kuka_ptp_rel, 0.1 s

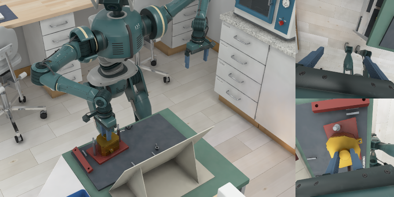R joints 101 62 -109 101 -87 80 -58, 456 -333 102, 0 -1 -100, -100 -10 0, 29. L joints -27 131 35 121 122 -73 47, 370 254 237, 0 0 -100, 0 -100 0, 110. Torso joints 416. Base. Camera 1635 -905 1297, -66 45 -61, 57 82 -1

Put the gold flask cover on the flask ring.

R: PTP_REL {A1 -0.08, A2 -0.03, A3 -0.02, A4 -0.05, A5 -0.05, A6 -0.07, A7 -0.01}
R: GRIP(40.3)
